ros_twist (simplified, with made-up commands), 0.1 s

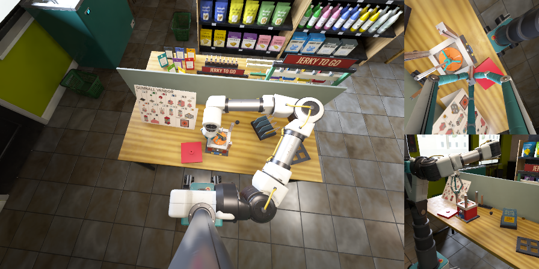R 364 -36 257, 3 0 -100, -40 92 -1, 16, tips 0 -16 199, 12 6 199, -13 6 199. Base. Camera 58 -4 1126, 36 1 -93, 3 -100 0

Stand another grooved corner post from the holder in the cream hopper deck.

twist: {linear: {x: -0.002, y: 0.000, z: -0.016}, angular: {x: 0.00, y: -0.01, z: -0.03}}
gripper: {position: 0.001}
thumb: {thumb_x: 0.000, thumb_y: 0.000, thumb_z: 0.000}
index: {index_x: 0.000, index_y: 0.000, index_z: 0.000}
middle: {middle_x: 0.000, middle_y: 0.000, middle_z: 0.000}
cmd_vel: {linear: {x: 0.000, y: 0.000}, angular: {z: 0.00}}
